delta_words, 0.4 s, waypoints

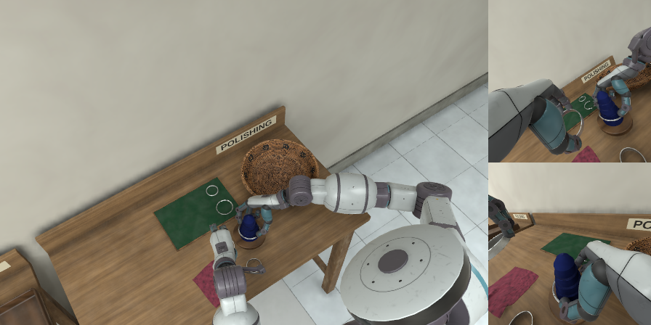R -35 1565 799, -36 78 -52, -80 3 60, 42, tips 23 16 146, 22 101 145, 9 56 78. L -114 1445 671, -4 94 35, 33 34 -88, 63, tips 22 -15 153, 30 -98 155, 5 -99 154. Base. Camera 1619, -3 82 57, 100 4 0

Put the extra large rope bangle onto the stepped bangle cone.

R left 3 down 5 near 4 tipright 1 close 15t499507499i501491499m500500500 L right 0 close 15t503459491i499526495m501515497 B500500500
